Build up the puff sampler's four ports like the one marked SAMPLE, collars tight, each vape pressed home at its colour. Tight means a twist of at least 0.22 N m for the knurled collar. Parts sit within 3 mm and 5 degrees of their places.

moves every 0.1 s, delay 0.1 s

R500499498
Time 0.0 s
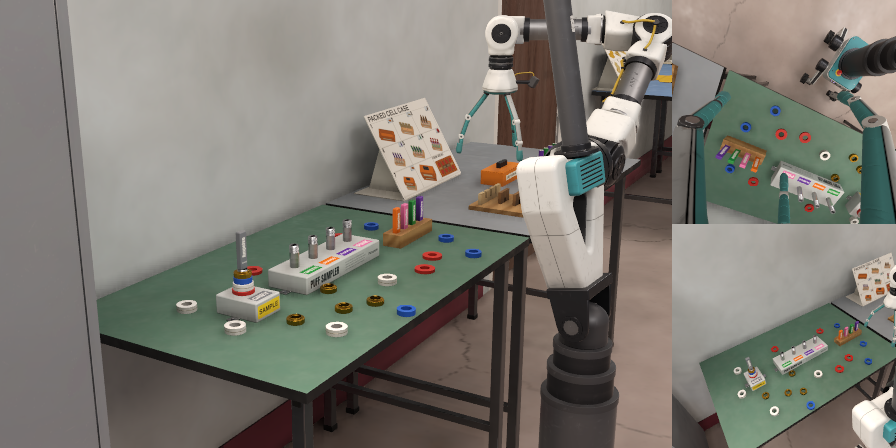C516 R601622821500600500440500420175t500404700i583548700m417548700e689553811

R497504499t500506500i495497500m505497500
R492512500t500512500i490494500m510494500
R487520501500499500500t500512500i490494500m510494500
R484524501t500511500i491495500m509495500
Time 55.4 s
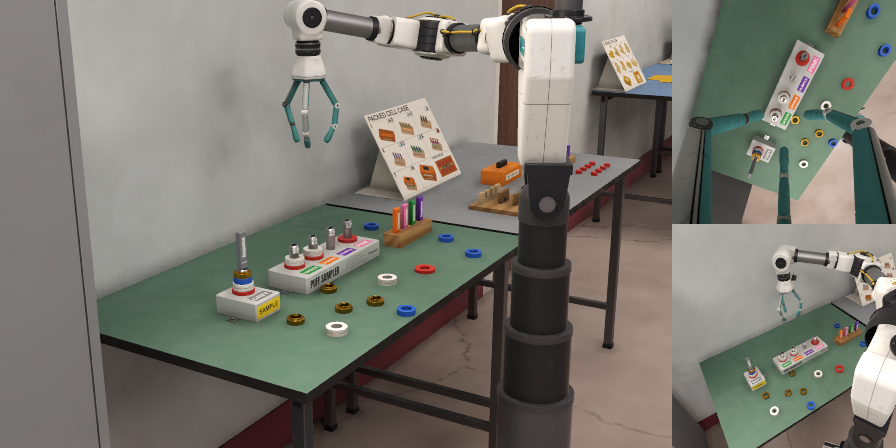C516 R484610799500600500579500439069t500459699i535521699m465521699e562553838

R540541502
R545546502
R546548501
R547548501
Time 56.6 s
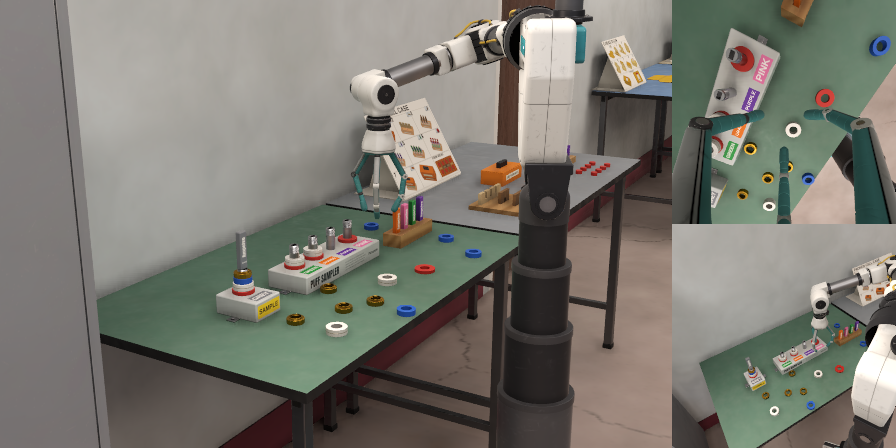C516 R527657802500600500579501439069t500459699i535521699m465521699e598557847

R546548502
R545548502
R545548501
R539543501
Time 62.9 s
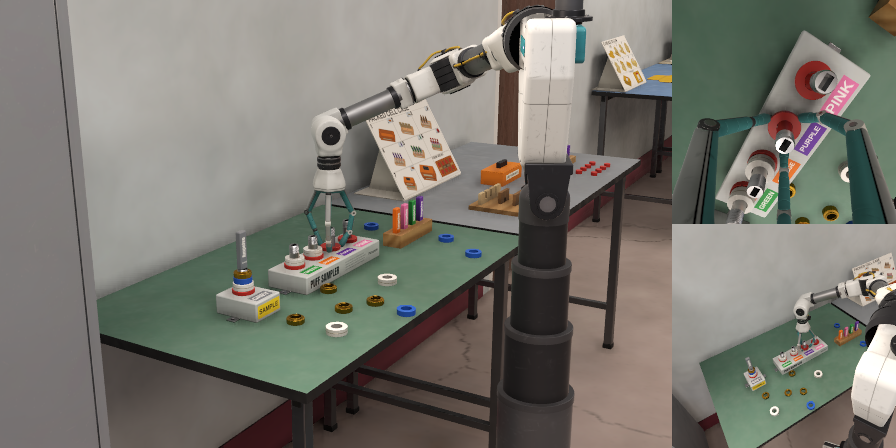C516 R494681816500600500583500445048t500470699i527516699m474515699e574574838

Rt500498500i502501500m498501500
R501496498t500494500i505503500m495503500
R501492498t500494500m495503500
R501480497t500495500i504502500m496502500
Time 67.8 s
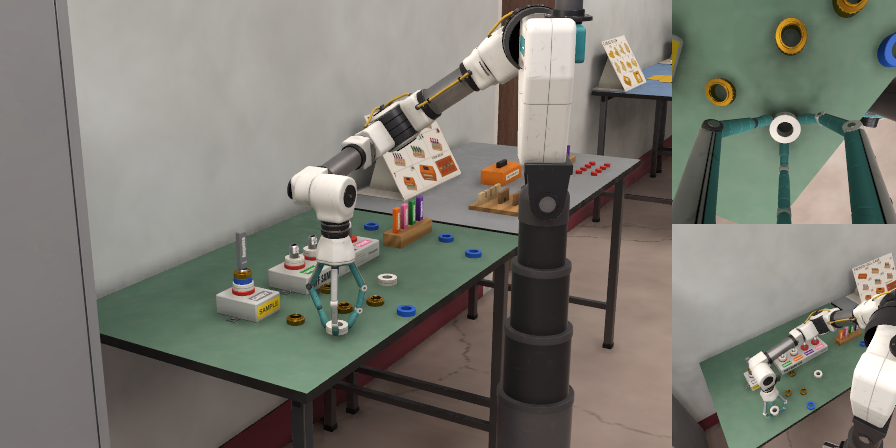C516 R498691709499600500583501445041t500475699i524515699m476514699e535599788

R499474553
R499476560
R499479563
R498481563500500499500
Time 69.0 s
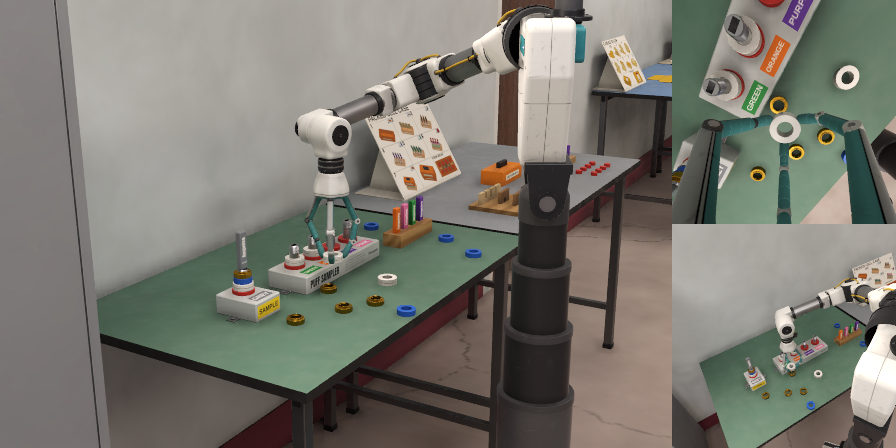C516 R496671769500600500583500445041t500475699i524515699m476514699e558578829

R499483564t500509498
R499483564
R498485564
R498487564
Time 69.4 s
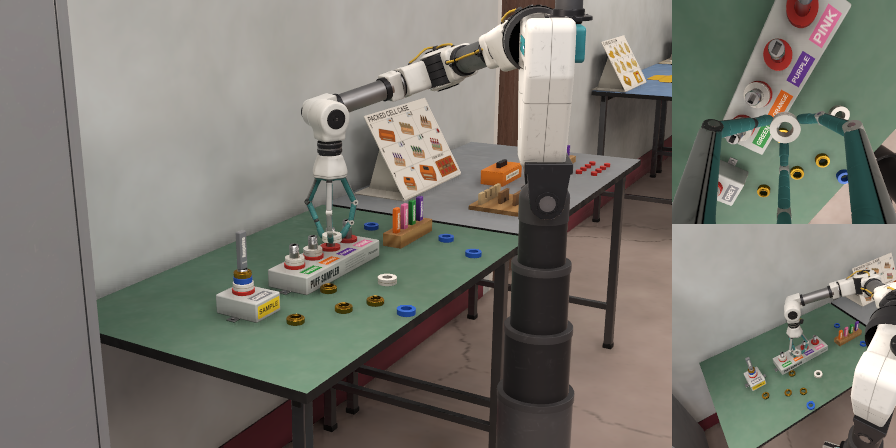C516 R495666791500600500583500445041t500474699i524515699m476514699e568571837

R498492559
R499499549
R500504534
hold
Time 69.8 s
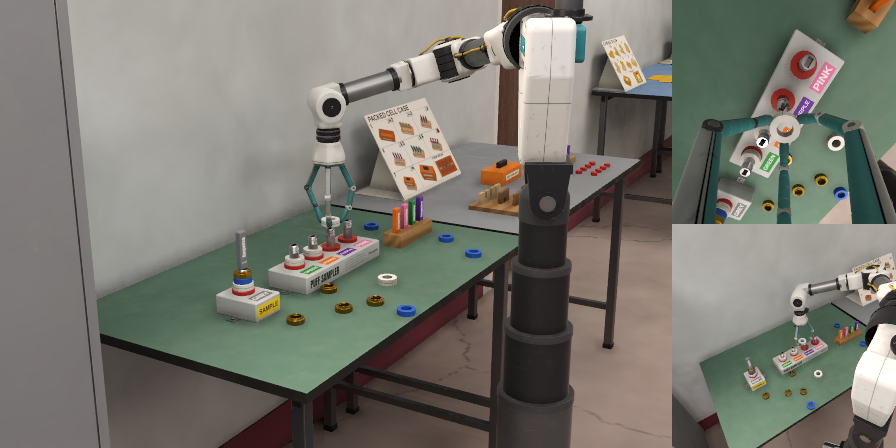C516 R494663811500600500583500445041t500474699i524515699m477514699e575567841

R501501506501500501500
hold
hold
hold
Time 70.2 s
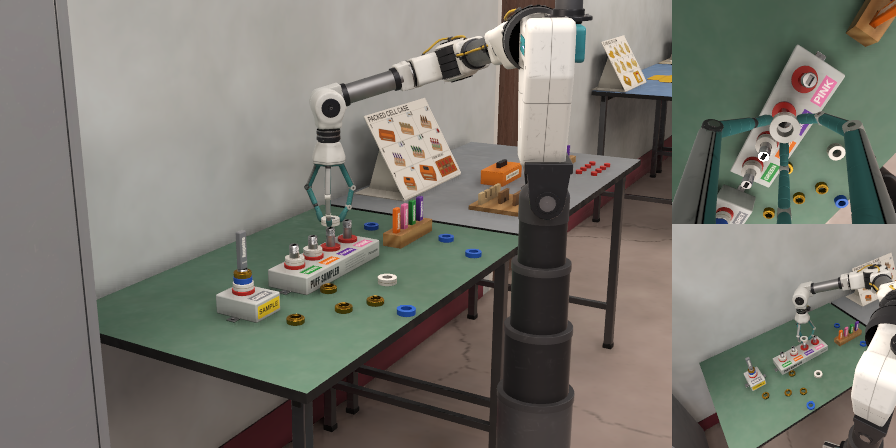C516 R494664816500600500583500445041t500474699i524515699m477514699e577567841

R500501499
R499504499i486492496m515492496
R500508499
R500511499
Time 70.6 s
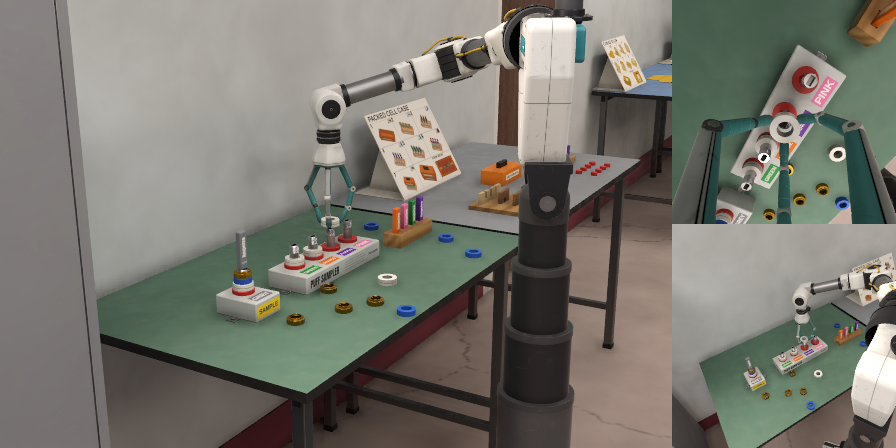C516 R494665816500600500583501445041t500474699i524515699m477514699e577568841

R501514499
R501517499
R501521499
R501524499e494508496
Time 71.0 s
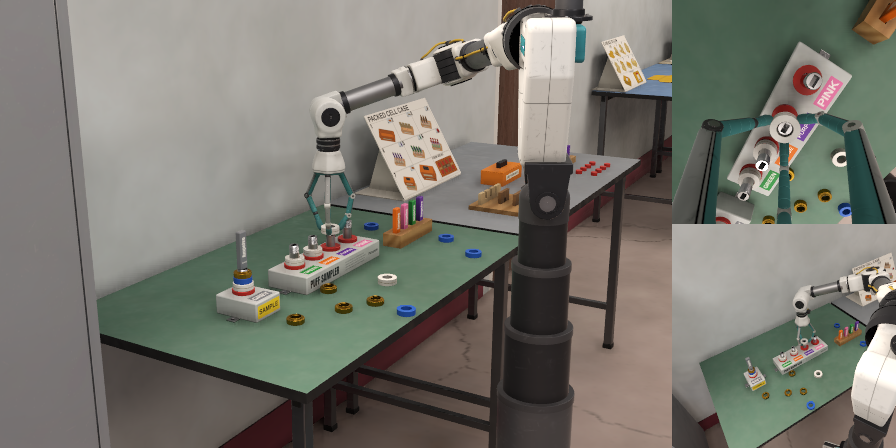C516 R494671816500600500583500445041t500474699i524515699m477514699e576569840

R501522499
R501517499500500500500
R500509499
hold
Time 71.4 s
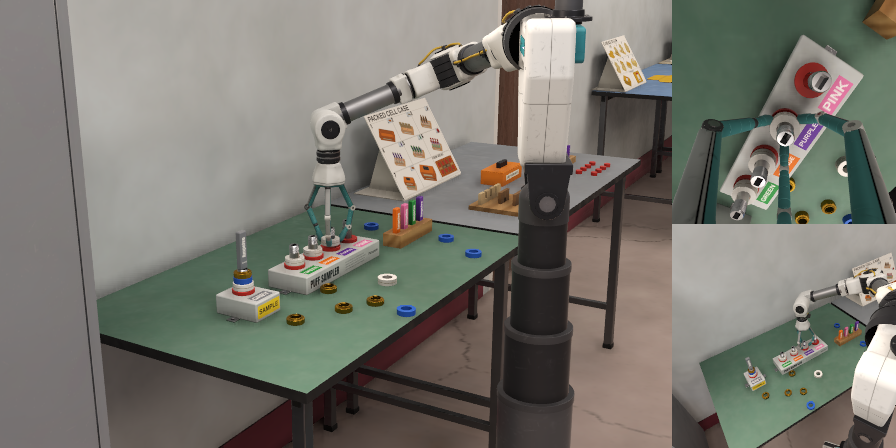C516 R494678816500600500583500445041t500474699i524515699m477514699e574572839

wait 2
Rt500506499i489494497m511494497
R501498499t500502499i496498499m504498499
Rt500499500i501500500m499500500
Rt500499500i501501500m499501500
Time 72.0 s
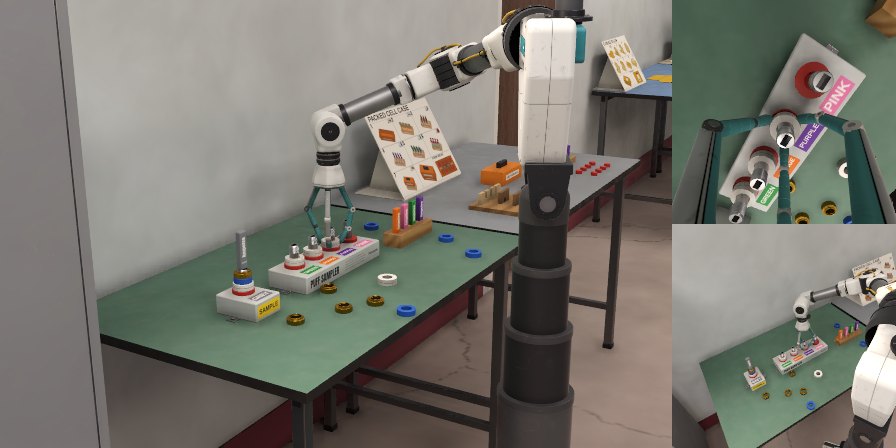C516 R494679816500600500583500445042t500474699i524515699m476514699e574572839

Rt500498500i502501500m499501500
Rt500498500i502501500m498501500
R501496499t500494500i505502500m495503500
R501493499t500490500i507504500m492504500
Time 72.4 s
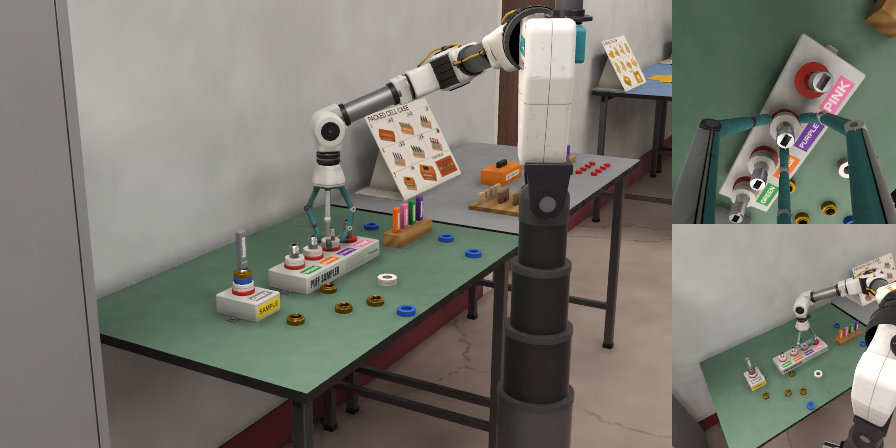C516 R494679816500600500583500445048t500471699i527516699m474516699e574572839

R501481498i505503500
R502467498i503501500
R504451495
R509445491
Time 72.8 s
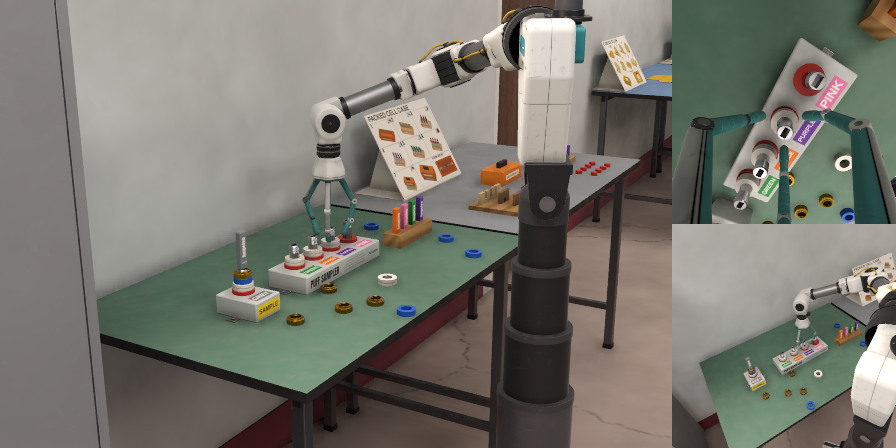C516 R494672816500600500583500445063t500462699i533519699m467519699e575570840

R521463479
R534490467
R543515459
R545529457
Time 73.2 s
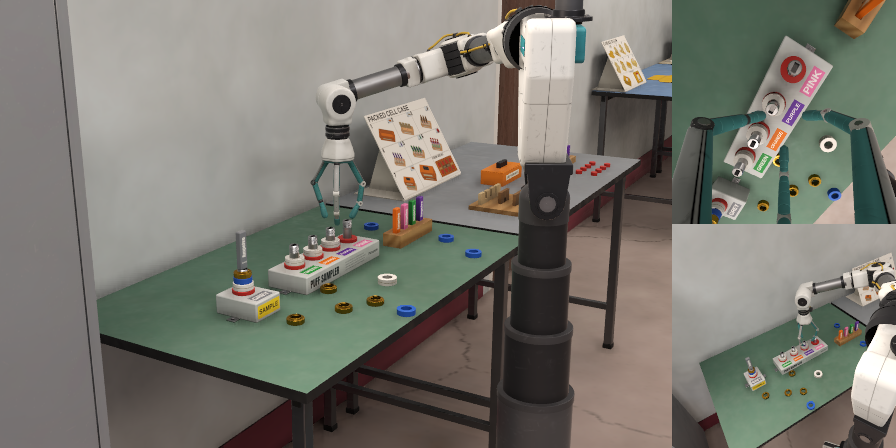C516 R501662809499600500583501445064t500462699i533519699m467519699e580565843

R544534458
R544537457
R544537457
R543537458e500513496
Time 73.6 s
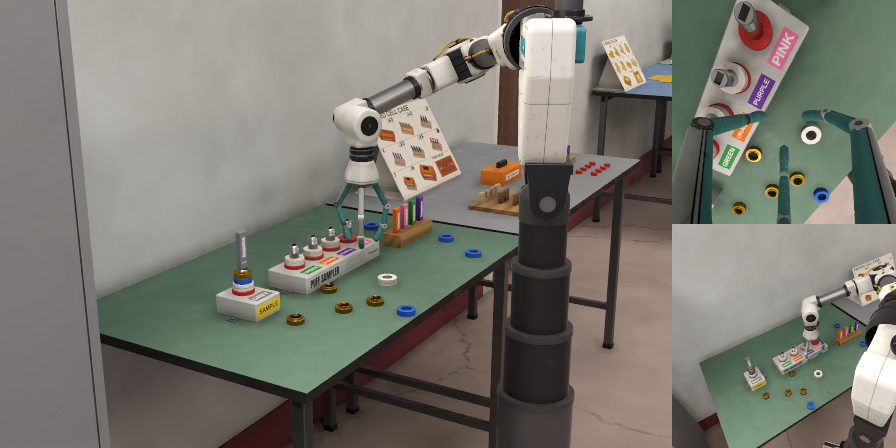C516 R516674795500600500583501445064t500462699i533519699m467519699e584568843

R537534464e499513496
R529530472
R518520482
hold
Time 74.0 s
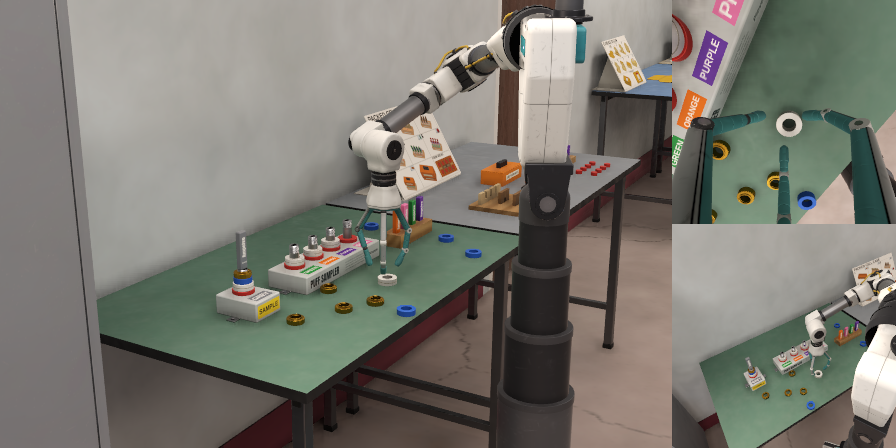C516 R528685784500600500583500445064t500462699i533519699m467519699e583573841

R503502497
hold
hold
hold
R501507499t500504500i496498500m504498500
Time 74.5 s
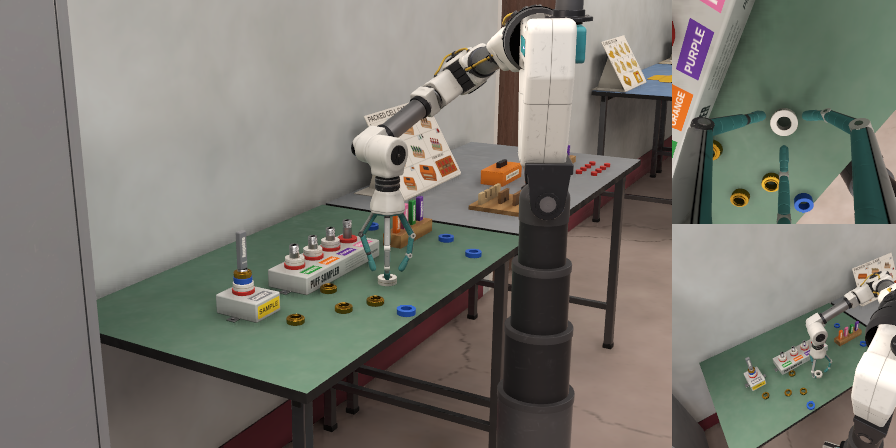C516 R529687782500600500583500445064t500462699i533519699m467519699e583575841

R500514499
R501516499t500504500m504498500
R500511499t500504500i496498500m504497500
R501505499500500500500t500504500i496498500m504497500
